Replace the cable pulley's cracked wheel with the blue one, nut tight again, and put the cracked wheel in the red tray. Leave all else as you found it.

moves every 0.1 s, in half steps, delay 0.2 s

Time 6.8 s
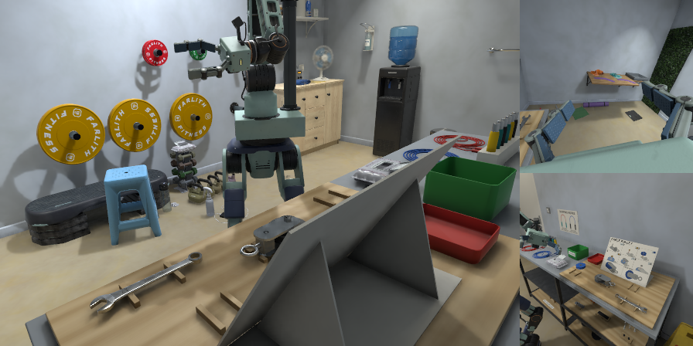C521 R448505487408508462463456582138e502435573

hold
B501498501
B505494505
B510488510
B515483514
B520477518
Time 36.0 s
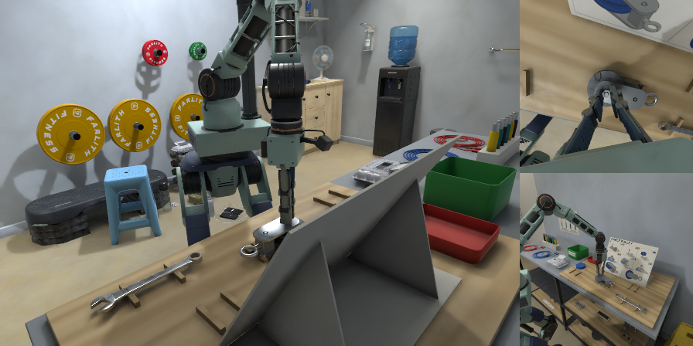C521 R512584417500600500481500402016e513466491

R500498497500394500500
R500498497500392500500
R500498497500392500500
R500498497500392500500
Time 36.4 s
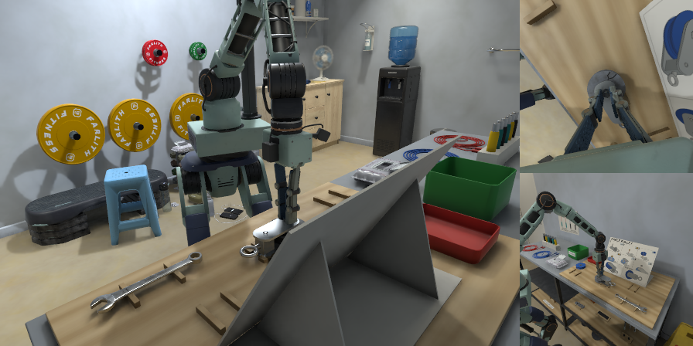C521 R512584417500600500560500420016e505462488

R500498497500392500500
R500498497500392500500
R498498496500392500500
R498498496500392500500
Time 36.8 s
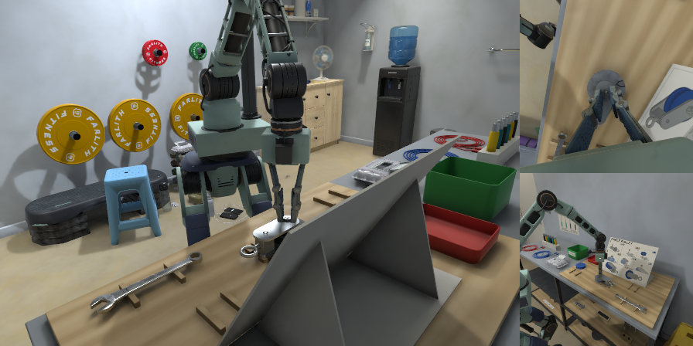C521 R512584417500600500599500490016e498460486

R498498496500392500500
R500498497500392500500e477498491
R500498497500392500500
R500498497499394502500
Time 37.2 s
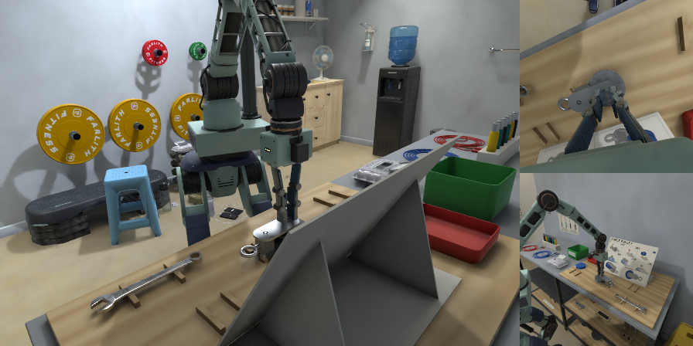C521 R512584417500600500574500567016e491460483

R498498496499392502500
R498498496500392500500
R497498498500394500500
R497498498500392500500
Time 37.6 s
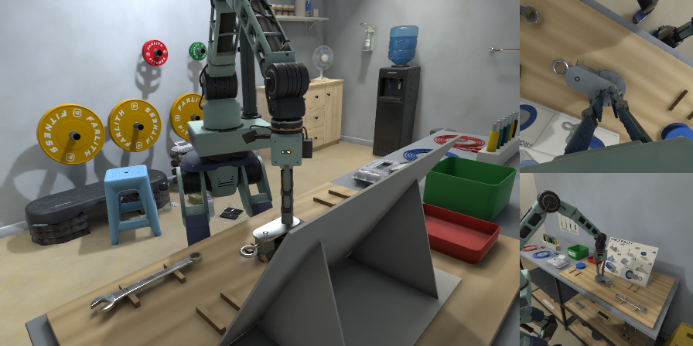C521 R512584417500600500501500600016e485460481

R497498498500392500500
R497498498500392500500
R497498498500392500500
R497498498500392500500
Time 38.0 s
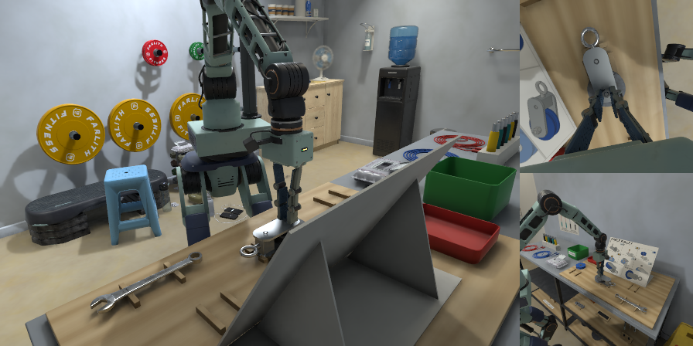C521 R512584417500600500427500569016e478461478

R497498498500392500500
R497498498500398500500
R497498498500426500500
R497498498500454500511
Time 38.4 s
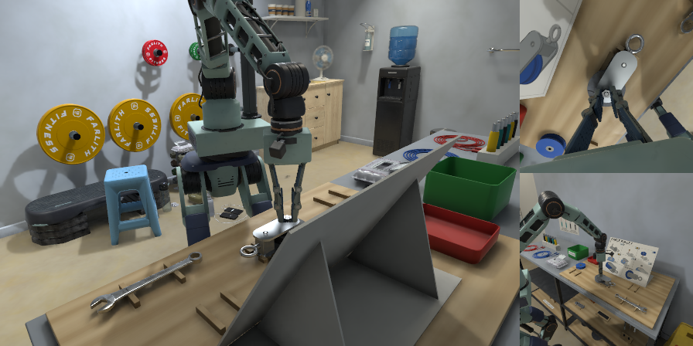C521 R512584417500600500400500493016e470463475

R497498498499480502500
hold
R500500500500500500500
hold
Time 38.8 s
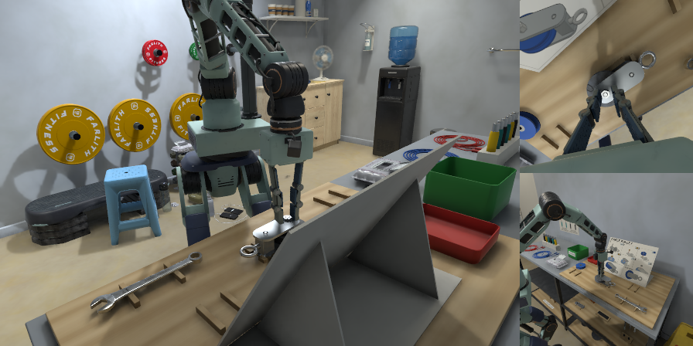C521 R512583417500600500407500463027e467464474

hold
R502500501500546500500
R502500501500592500500
R502500501500606500500
R500500500500606500500
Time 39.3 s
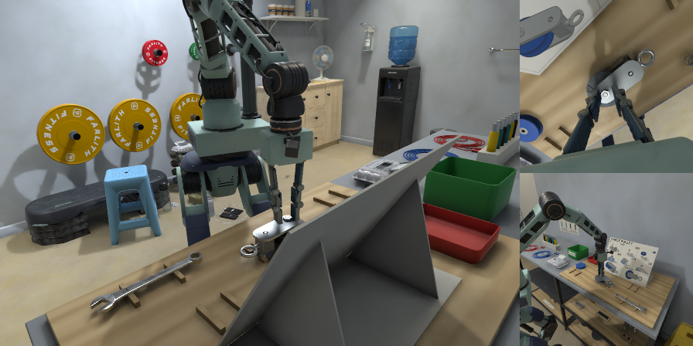C521 R512584417500600500403500477027e468463474

R500500500498606499500
R500500500500608500500
R499500502500608500500
R500500500500608500500
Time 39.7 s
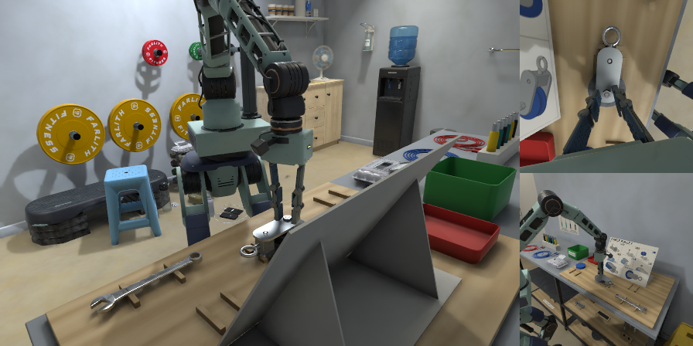C521 R512584417500600500416500555027e475461477

R502500501500606500500
R500500500500606500500
R500500500500606500500e537498514
R500500500500608500500
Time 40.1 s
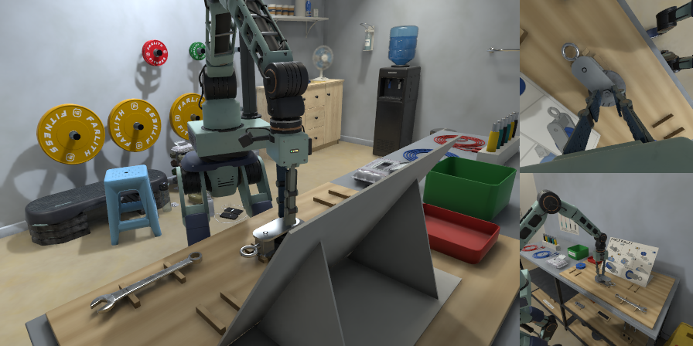C521 R512584417500600500484500599027e482460479

R502500501500606500500
R500500500500606500500
R500500500500606500500
R500500500500606500500
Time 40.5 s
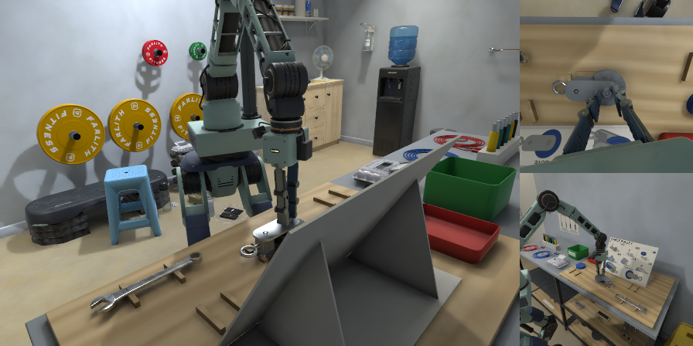C521 R512584417500600500561500579027e489460482

R499500502500608500500
R499502502500608500500
R500502500500606500500
R500500500500604500500
